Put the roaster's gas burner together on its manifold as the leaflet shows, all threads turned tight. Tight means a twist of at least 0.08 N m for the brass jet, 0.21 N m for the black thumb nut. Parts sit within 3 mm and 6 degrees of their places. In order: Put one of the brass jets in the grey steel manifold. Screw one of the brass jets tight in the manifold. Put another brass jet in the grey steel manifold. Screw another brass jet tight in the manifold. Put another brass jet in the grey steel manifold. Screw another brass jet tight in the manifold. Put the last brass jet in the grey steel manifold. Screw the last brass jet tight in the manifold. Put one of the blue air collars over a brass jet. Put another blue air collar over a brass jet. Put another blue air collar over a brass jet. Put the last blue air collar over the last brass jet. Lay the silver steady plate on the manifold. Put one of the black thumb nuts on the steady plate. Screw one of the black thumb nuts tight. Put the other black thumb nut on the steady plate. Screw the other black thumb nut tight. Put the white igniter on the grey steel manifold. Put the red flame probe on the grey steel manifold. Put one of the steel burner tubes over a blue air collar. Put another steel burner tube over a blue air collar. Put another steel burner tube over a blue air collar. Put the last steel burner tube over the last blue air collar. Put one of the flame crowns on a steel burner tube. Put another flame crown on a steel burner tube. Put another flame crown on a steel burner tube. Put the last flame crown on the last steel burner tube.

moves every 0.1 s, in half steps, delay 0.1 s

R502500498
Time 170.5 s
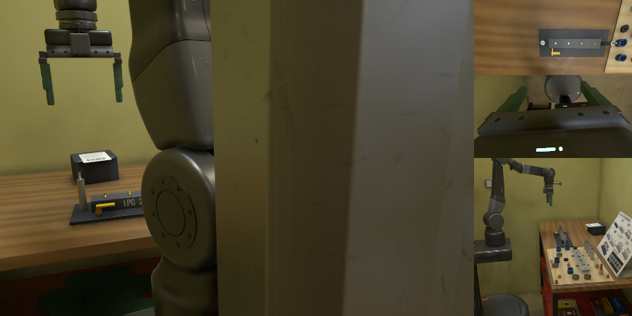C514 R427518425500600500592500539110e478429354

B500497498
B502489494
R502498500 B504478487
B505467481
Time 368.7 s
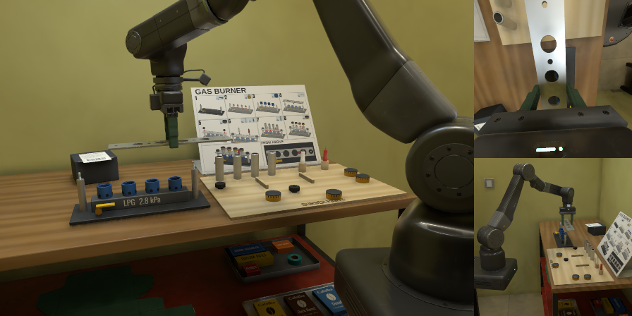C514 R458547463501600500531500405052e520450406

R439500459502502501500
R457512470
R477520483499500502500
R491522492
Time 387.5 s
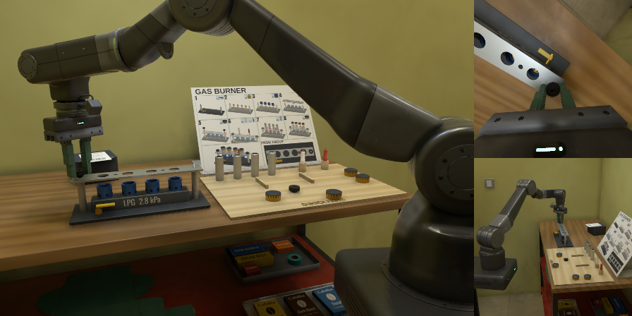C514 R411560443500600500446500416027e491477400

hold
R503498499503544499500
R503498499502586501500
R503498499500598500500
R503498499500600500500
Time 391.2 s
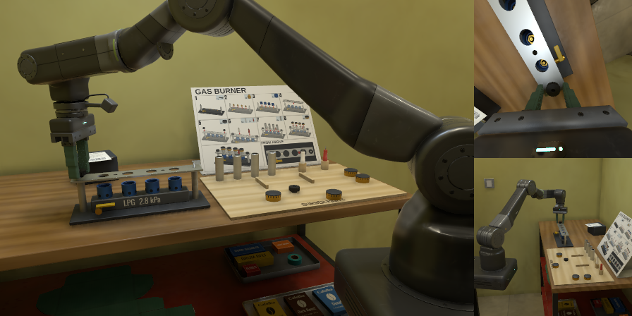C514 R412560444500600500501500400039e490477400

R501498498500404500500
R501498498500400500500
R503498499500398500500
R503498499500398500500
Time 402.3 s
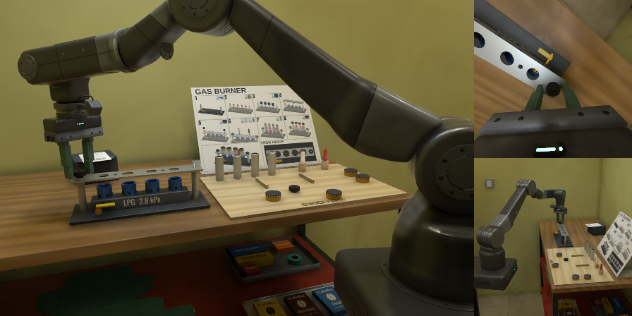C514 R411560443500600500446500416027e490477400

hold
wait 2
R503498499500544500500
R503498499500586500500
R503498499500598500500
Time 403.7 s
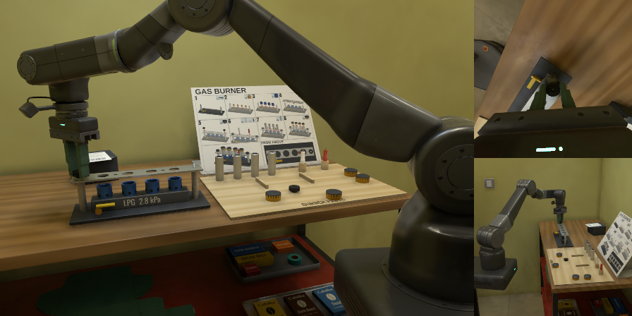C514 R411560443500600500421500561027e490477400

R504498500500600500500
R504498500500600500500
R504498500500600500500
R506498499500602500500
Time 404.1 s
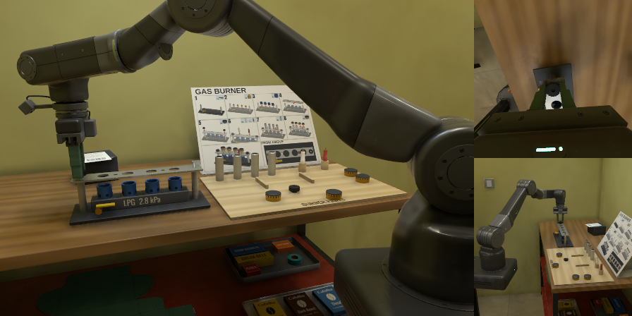C514 R411560443500600500486500599027e490477400

R506498499500602500500
R506498499500600500500
R506498499500600500500
R506498499500600500500
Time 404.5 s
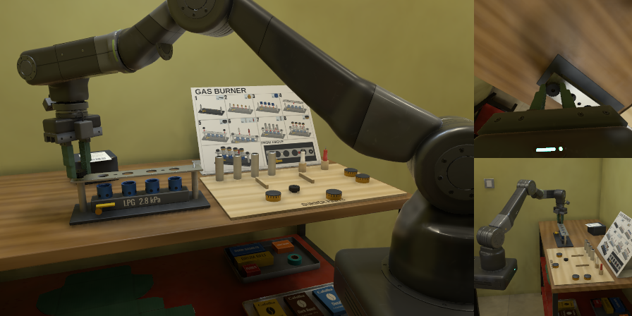C514 R411560444500600500566500575027e490477400

R504498498500600500500
R504498498500602500500
R504498498500602500500
R504498498500600500500
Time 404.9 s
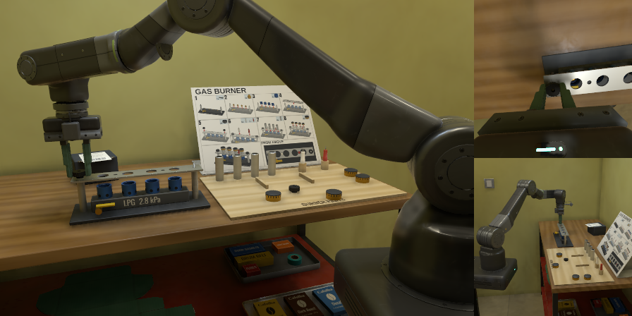C514 R411560444500600500599500517027e490477400

R504498498502600501500
R504498498502600501500
R504498498500600500500
R503498499500600500500
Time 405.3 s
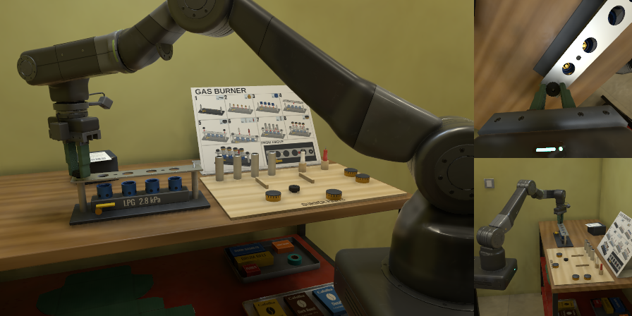C514 R411560444500600500583500444027e490477400

R503498499502602501500
R503498499502602501500
R503498499502594501512
R503498499502558501500
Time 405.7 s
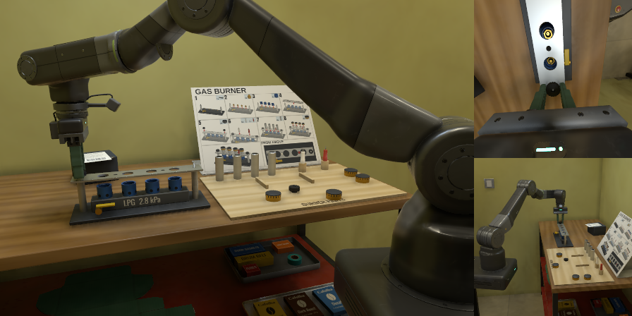C514 R411560443500600500512500401027e490477400

hold
hold
hold
hold
hold
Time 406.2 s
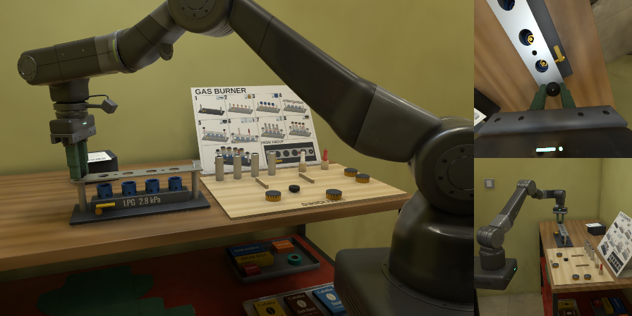C514 R411560443500600500495500400027e490477400

hold
hold
hold
R501498498500494500500
R501498498500458500500
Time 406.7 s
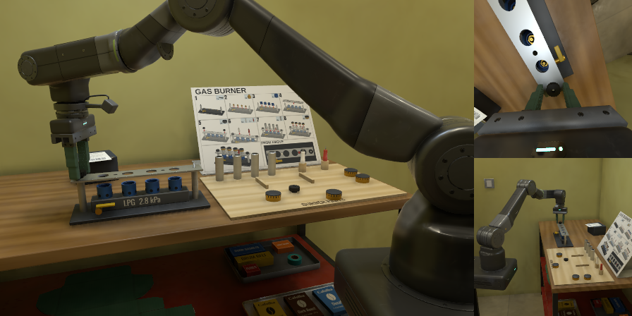C514 R412560444500600500495500400039e490477400

R501498498500420500500
R503498499500402500500
R503498499500400500500
R503498499500400500500
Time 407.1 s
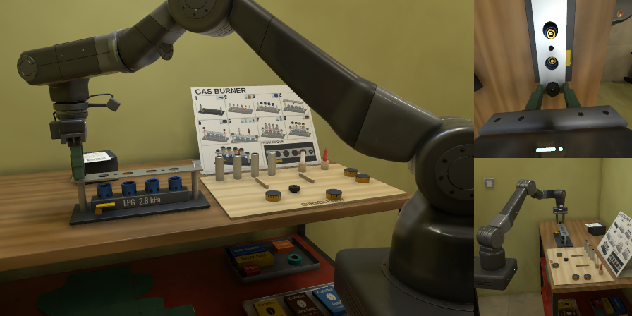C514 R411560443500600500544500410039e490477400

R501498498500400500500
R501498498500400500500
R503500499500400500500
R503500499500398500500
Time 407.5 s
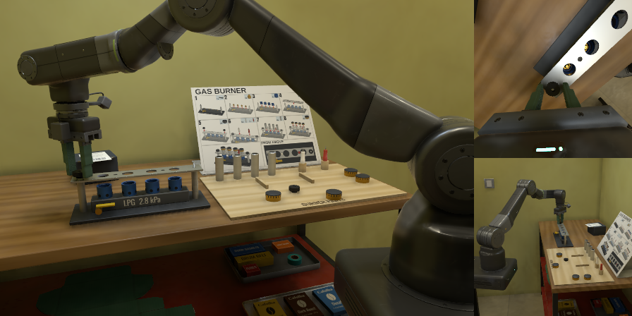C514 R411560443500600500594500466039e490477400

R503498499500398500500
R501498498500400500500
R501498498500400500500
R503498499501400498500
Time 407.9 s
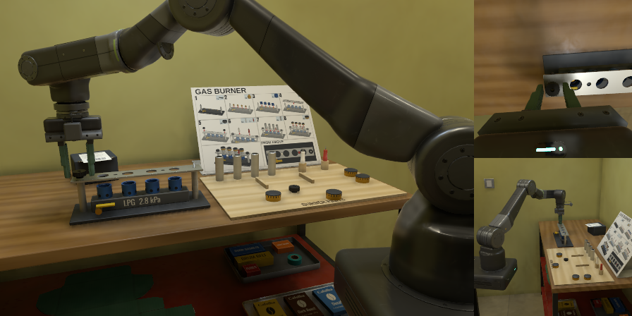C514 R411560443500600500591500541039e490477400

R503498499501400498500
R501498498500400500500
R503498499500400500500
R503498499500400500500
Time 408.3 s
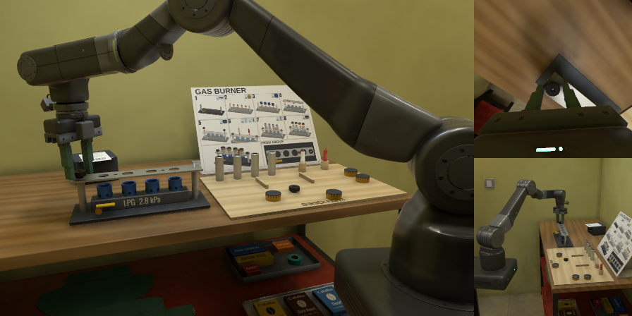C514 R411560443500600500537500593039e490477400

R503498499500400500500
R503498499500400500500
R503498499500398500500
R501498498500398500500
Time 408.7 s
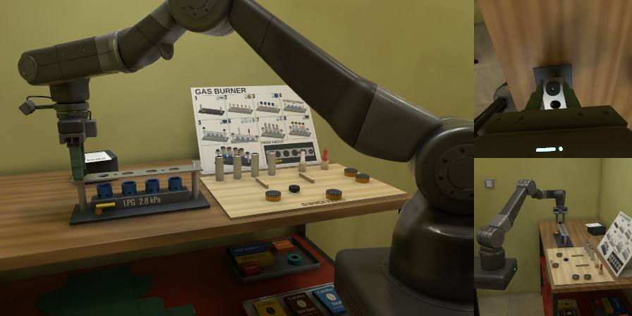C514 R412560444500600500463500593039e490477400

R501498498500400500500
R501498498500400500500
R503498499500400500500
R503498499502400501500
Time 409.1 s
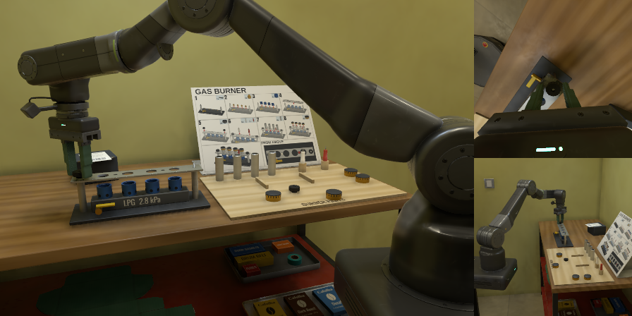C514 R411560443500600500409500540039e490477400

R503498499502400501500
R501498498500400500500
R501498498500400500500
R503498499500400500500
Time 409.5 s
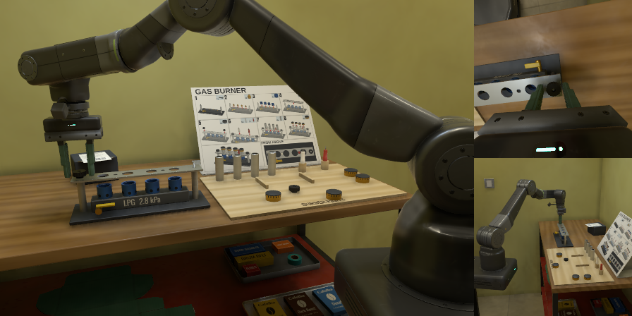C514 R411560443500600500406500466039e490477400

R503498499500406500500
R503498499500442500500
R503498499500480500500
hold
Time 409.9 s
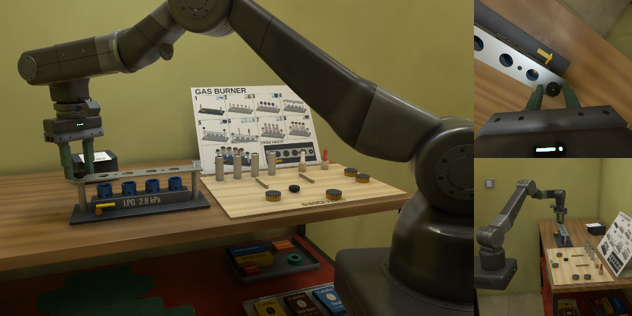C514 R412560443500600500444500417039e490477400

R501498498500500500479
hold
hold
hold
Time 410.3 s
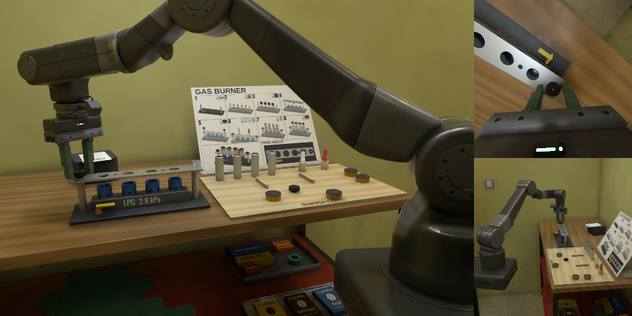C514 R411560443500600500446500416039e490477400

hold
hold
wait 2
R503498499502542501500
R503498499502584501500
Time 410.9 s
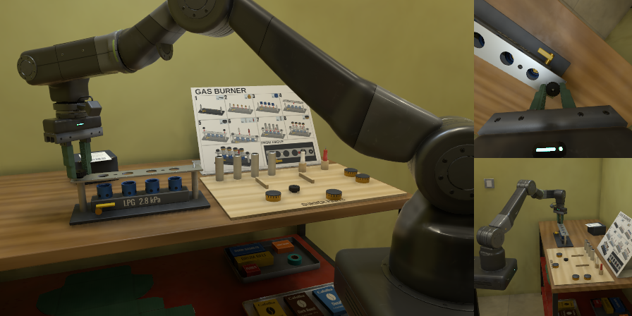C514 R411560443500600500442500418027e490477400

R503498499500598500500
R503498499500600500500
R503498499500600500500
R503498499500600500500
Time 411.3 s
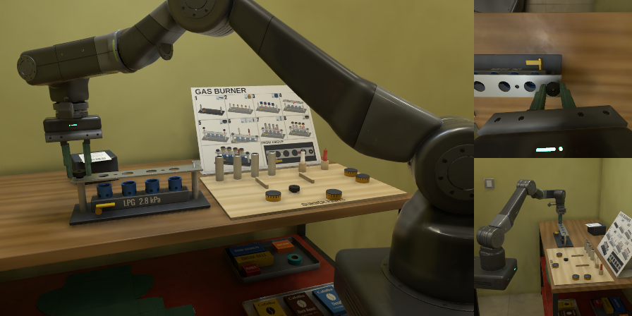C514 R411560443500600500405500470027e490477400

R503498499500600500500
R503498499500598500500
R504498500500598500500
R504498500502600501500
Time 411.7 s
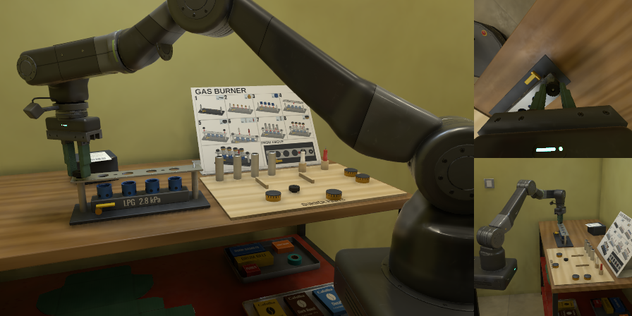C514 R411560443500600500410500544027e490477400

R504498500502600501500
R504498500500600500500
R504498500500600500500
R504498500502600501500
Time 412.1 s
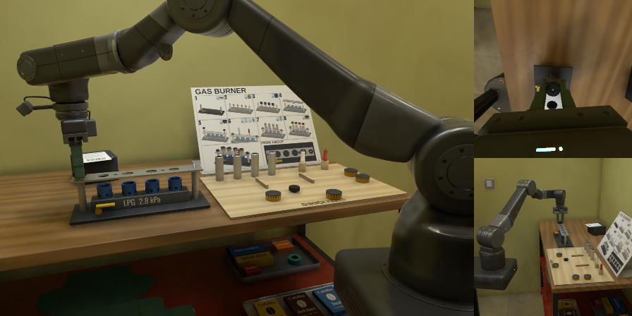C514 R411560443500600500465500594027e490477400

R506498499502600501500
R506498499500598500500
R506498499500598500500
R506498499500600500500
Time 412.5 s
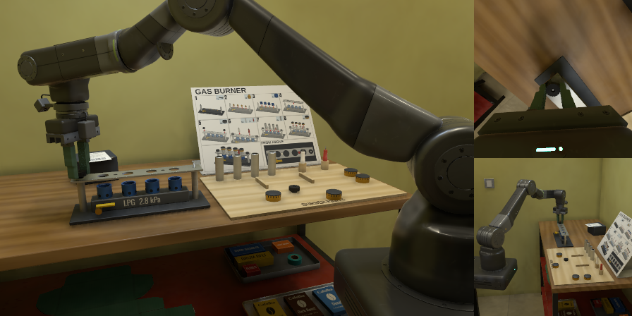C514 R411560443500600500539500592027e490477400

R504498498500600500500
R504498498500600500500
R504498498500600500500
R504498498500594500500
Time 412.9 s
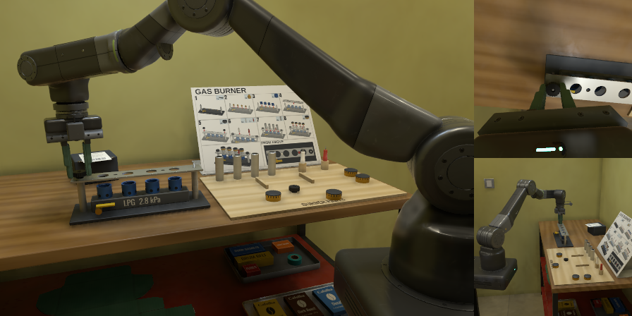C514 R411560444500600500592500540027e490477400

R504498498500572500500
R504498498500550500500
R504498498500540500500
R504498498500538500500
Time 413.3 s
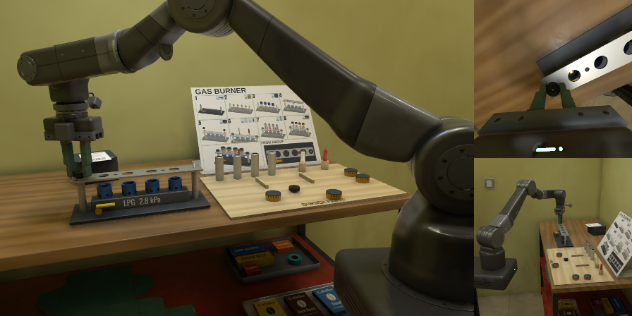C514 R411560444500600500599500485027e490477400

R504498498500538500500
R504498498500538500500
R504498498500538500500
R504498498500538500500
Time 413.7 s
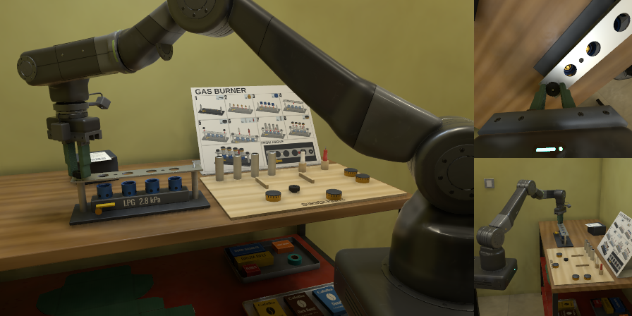C514 R411560444500600500590500457027e490477400

R504498498500538500500
R503498499500538500500
R503498499500540500500
R503498499500540500500
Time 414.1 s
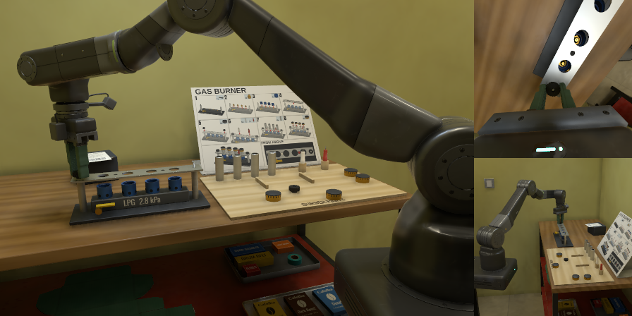C514 R411560444500600500575500434027e490477400

R503498499500540500500
R504498498502538501500
R502498497502524501500
hold
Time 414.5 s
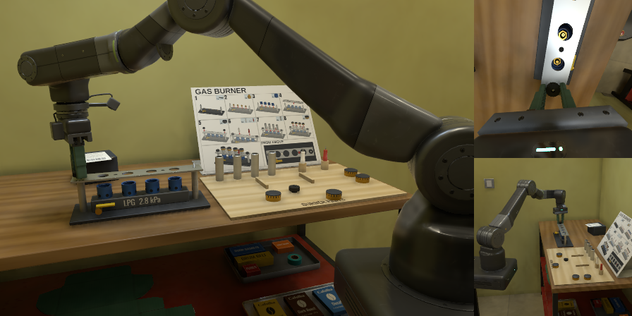C514 R412560444500600501553500415027e490477400

hold
R503498499500502500511
hold
hold
hold
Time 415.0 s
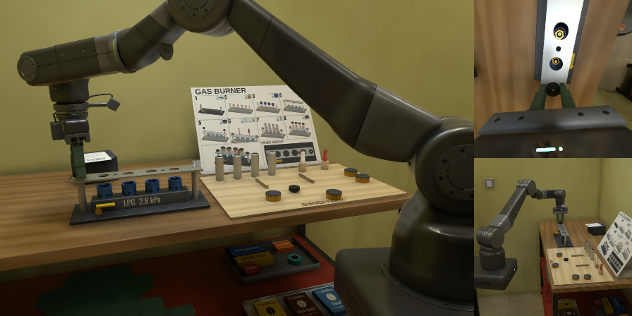C514 R412560444500600501550501413030e490477400

R501498498
hold
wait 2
R509482501499498502500
R518468502497494501500
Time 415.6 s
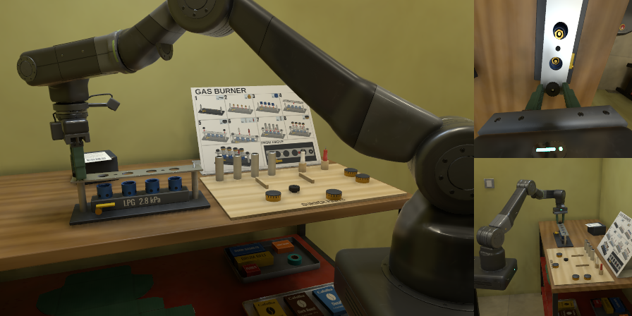C514 R412559444500600500550500414038e491476400

R542464505498488499500
R564472507500482500500
R586480514500476500500
R601490517500470500503
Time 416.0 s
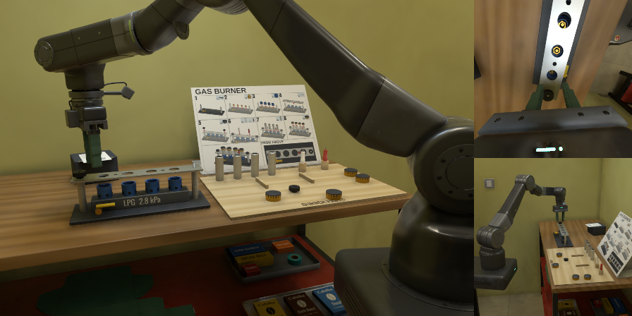C514 R422554445500600500559500419038e497468400

R605496517500468500500
R606496515500470500500
R606498515500470500500
R605500517500468500500
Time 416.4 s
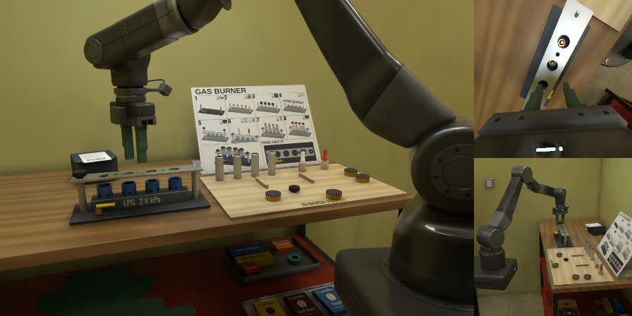C514 R445553449499600500576500435041e511454401

R605500517501468498500
R605500517501468498500
R606500520500468500500
R605502522500470500500
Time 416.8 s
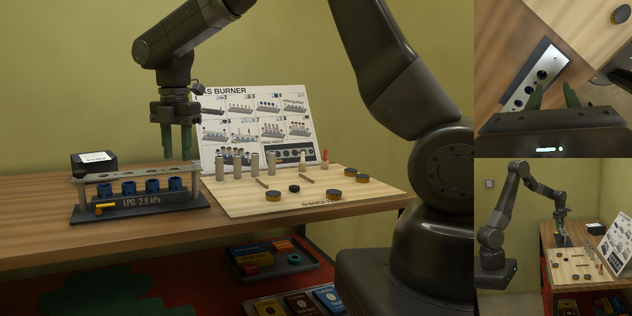C514 R468554453499600500590501456041e525445401

R605504522501470498500
R604506523501468498500
R604508526500468500500
R604512526498468499500
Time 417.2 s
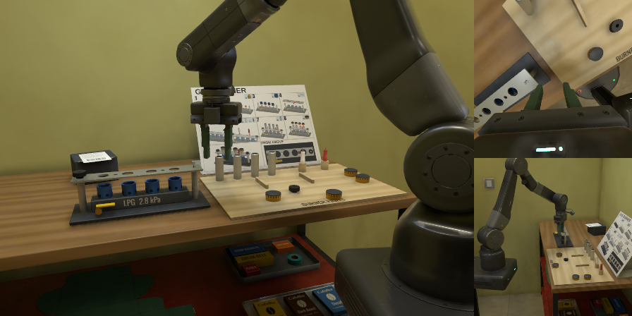C514 R491555458499600500598501479041e536440402

R602514529501468498500
R600516533501468498500
R597518533500468500500
R596522535500470500500
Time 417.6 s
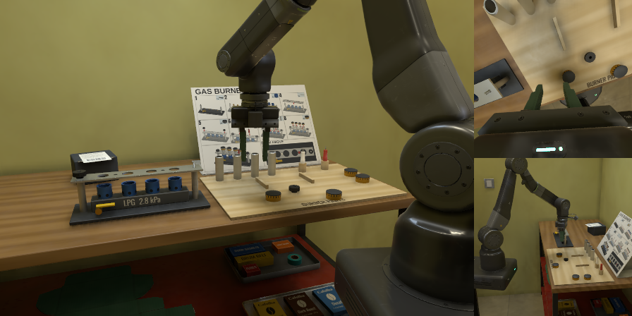C514 R513558465499600499600501504041e545437405

R592526535501472498500
R582530531501474498500
R568536524501478498500
R550542518501484498500
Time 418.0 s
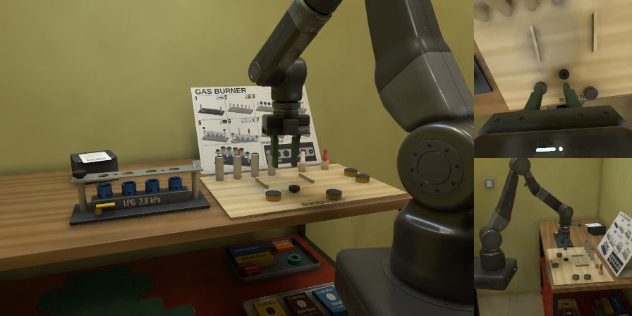C514 R533566473499600499597501526041e551439414

R529540511500490500500
R512530503500496500500
R506516499
hold
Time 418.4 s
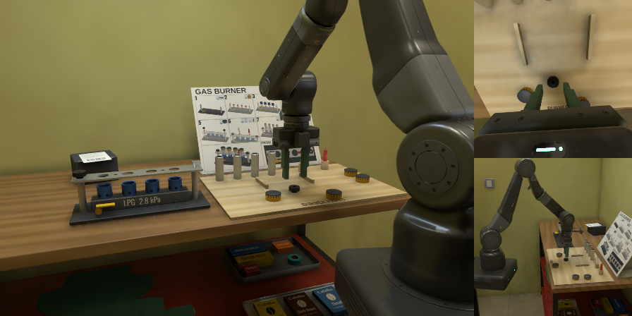C514 R537573475499600499595501531041e551441419

hold
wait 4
R498518499
R499536497
R499538497
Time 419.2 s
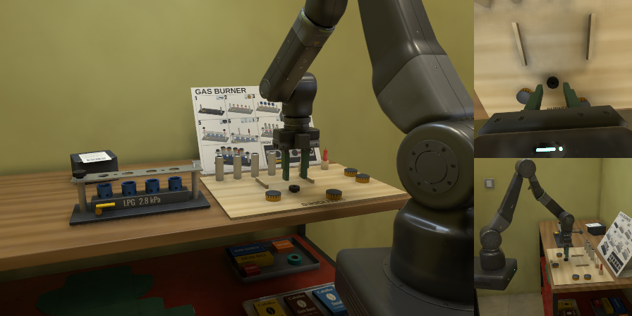C514 R537575475500600499595501530041e550442420

R501528498
R501514498
hold
hold
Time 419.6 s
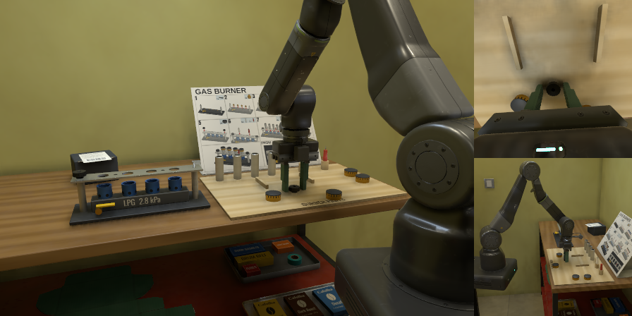C514 R537581475500600499595501530041e547446424

R501500498502500501477
hold
hold
hold
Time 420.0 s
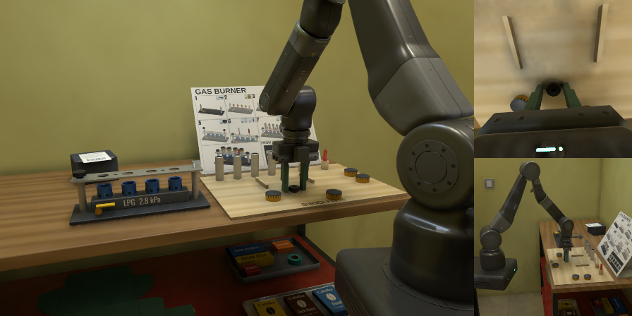C514 R537581475499600500595501530041e547445424

hold
hold
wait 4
R501480498
R499462497501498498500
